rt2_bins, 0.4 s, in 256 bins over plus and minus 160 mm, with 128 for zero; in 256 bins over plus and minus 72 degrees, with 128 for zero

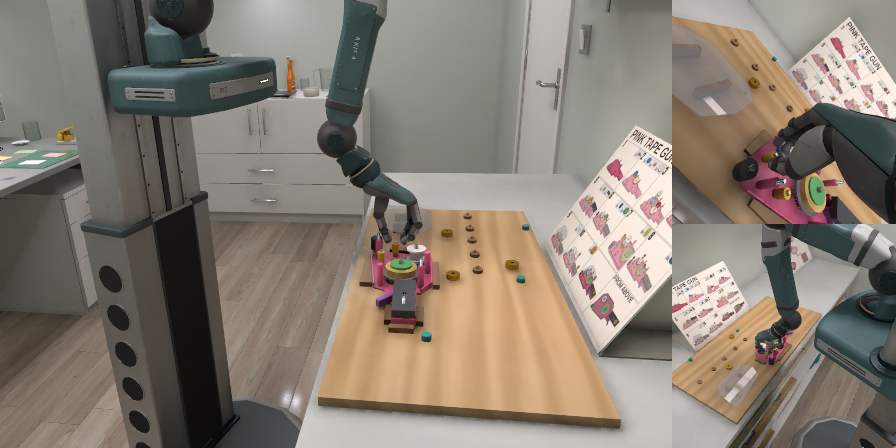R 421 140 64, 2 -5 -100, 92 40 0, 17, tips 15 31 124, 24 62 125, 6 62 125. Base. Camera 771 -843 493, -41 84 -36, 90 43 -3

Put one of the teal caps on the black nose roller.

0 164 126 146 129 128 122 211 128 128 128 128 128 128 128 128 128 128 128 128
